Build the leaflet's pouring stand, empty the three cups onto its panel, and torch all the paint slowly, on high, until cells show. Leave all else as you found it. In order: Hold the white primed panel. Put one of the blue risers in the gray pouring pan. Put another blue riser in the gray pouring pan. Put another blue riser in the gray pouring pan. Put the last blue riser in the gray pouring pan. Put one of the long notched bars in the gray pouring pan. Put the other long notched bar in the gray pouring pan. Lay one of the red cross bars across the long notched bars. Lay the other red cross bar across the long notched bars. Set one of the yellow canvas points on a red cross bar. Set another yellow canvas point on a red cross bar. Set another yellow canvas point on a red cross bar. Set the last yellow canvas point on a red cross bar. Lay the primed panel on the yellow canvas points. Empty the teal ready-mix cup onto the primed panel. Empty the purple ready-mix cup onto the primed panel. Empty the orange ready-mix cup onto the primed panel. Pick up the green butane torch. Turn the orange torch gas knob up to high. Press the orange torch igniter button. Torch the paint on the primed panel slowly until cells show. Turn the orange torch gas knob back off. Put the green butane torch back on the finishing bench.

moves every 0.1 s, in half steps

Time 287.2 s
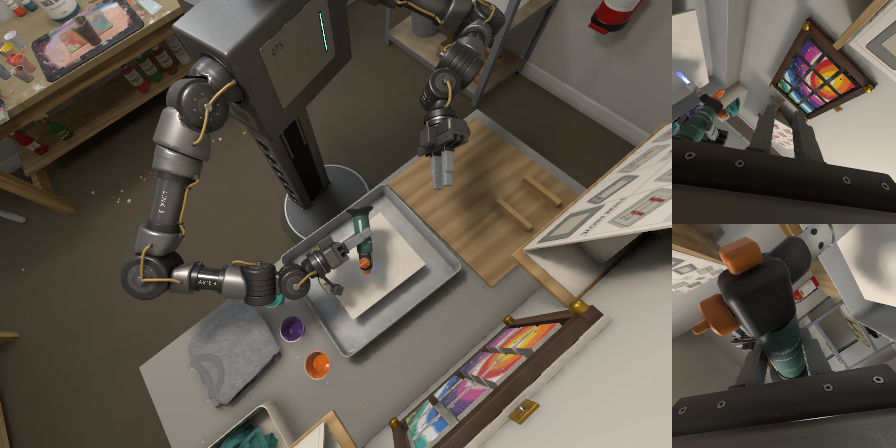C567 R495678316582507557470590531038e375652287 L536651329497526403546415476022e573652448

R494498510
R494498510
R494500510
R494500508
R494498508
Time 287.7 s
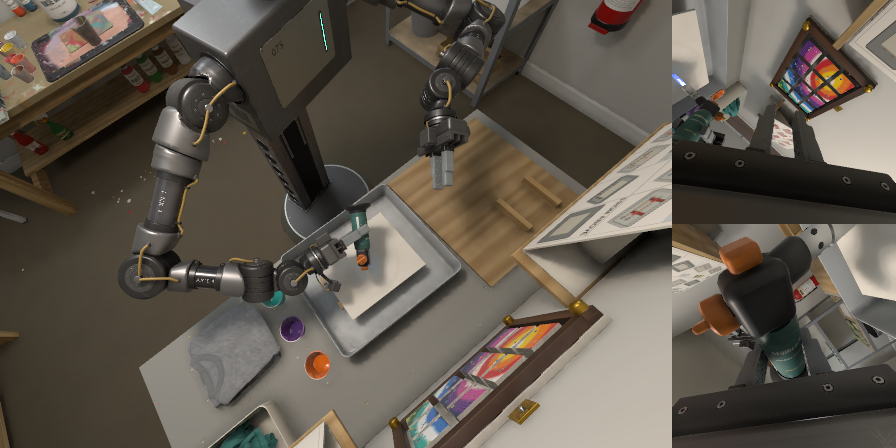C567 R493678319582507557470590531038e374652287 L536651329497526403546415476022e573652448

R494498508
R494500508
R494500510
R494498510
R494498508
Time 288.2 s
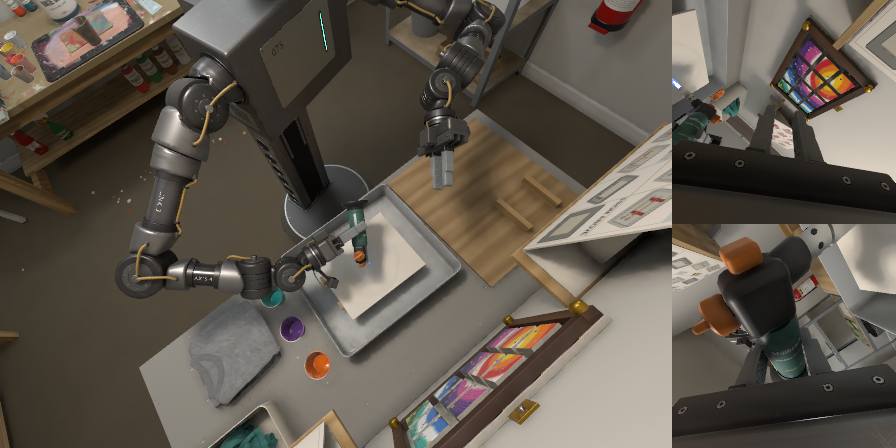C567 R492678321582507557470590531038e373651287 L536651329497526403546415476022e573652448

R494498508
R494500508
R494500508
R496498506
R498498504
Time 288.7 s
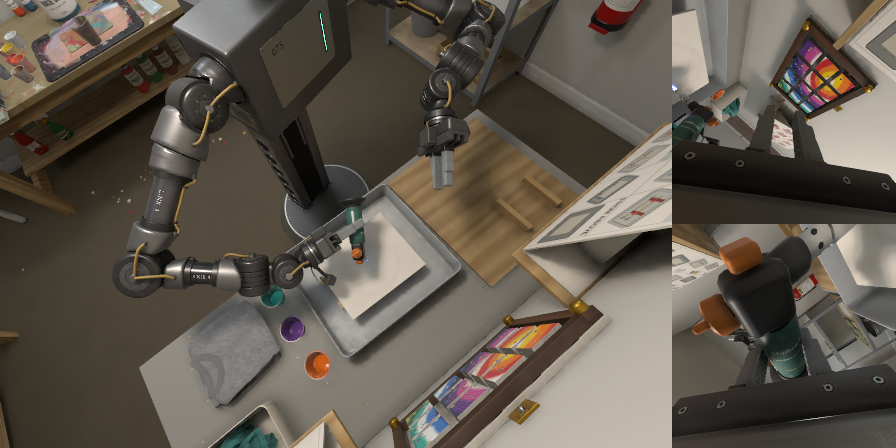C567 R490678323582507557470590531038e371651288 L536651329497526403546415476022e573652448

hold
hold
R496498506
R490498512
R490500514
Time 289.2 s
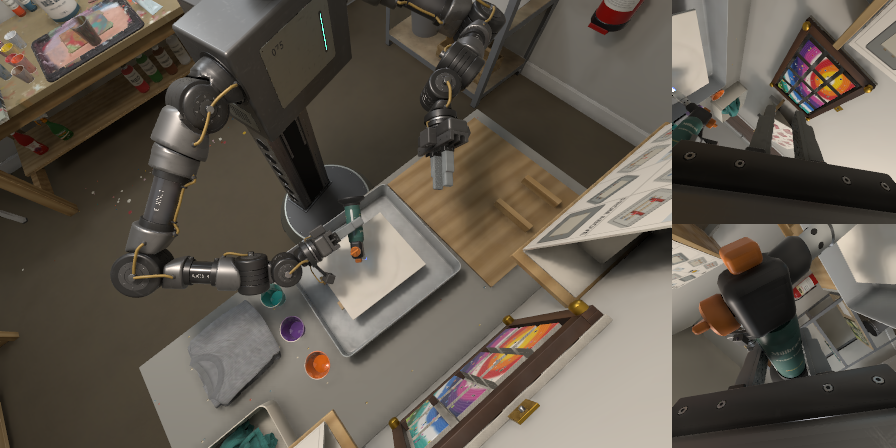C567 R490678323582507557470590531038e371650288 L537651329497526403546415476022e573652448

R492500512
R494500510
R494498508
R494498508
R494498508
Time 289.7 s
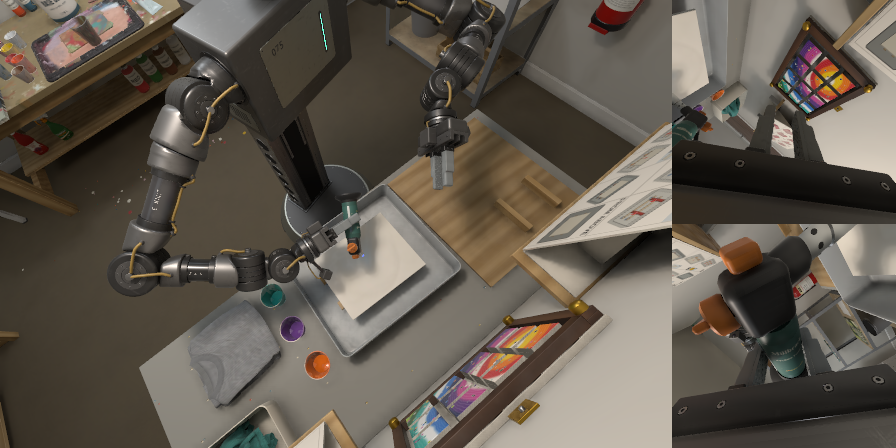C567 R488678326582507557470590531038e369650288 L536651329497526403546415476022e573652448

R494500510
R494500510
R494500508
R494498508
R494498510
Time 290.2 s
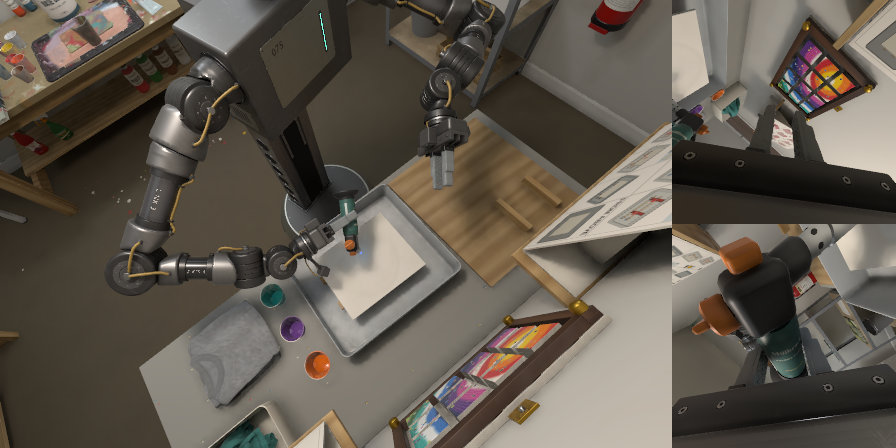C567 R486678328582507557470590531038e368649289 L536651329497526403546415476022e573652448

R494498510
R494500508
R494500508
R494500508
R494498510
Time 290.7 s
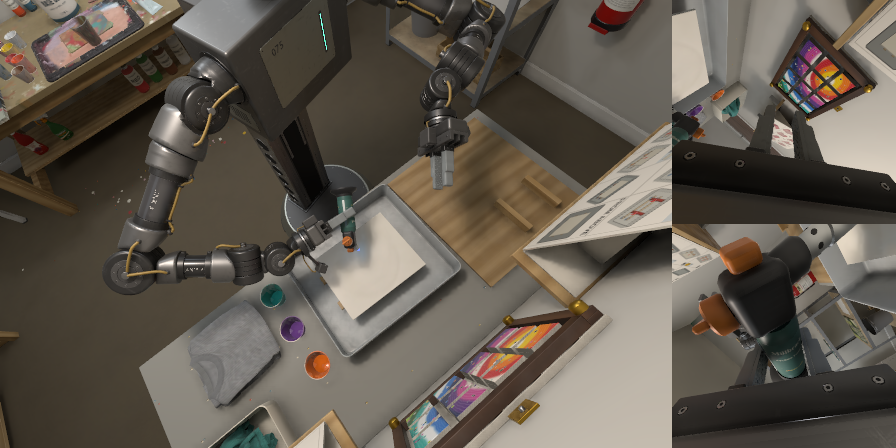C567 R484678330582507557470590531038e367649289 L536651329497526403546415476022e573652448

R494498510
R494498508e498492498
R494500508e498492498
R494498508
R494500510
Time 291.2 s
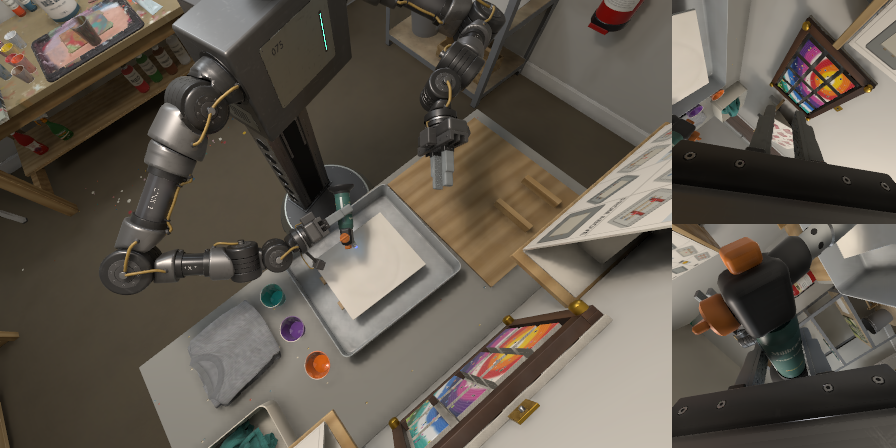C567 R483678333582507557470590531038e366647289 L536651329497526403546415476022e573652448

R494498508
R494498508
R494498508
R494500510
R494500510
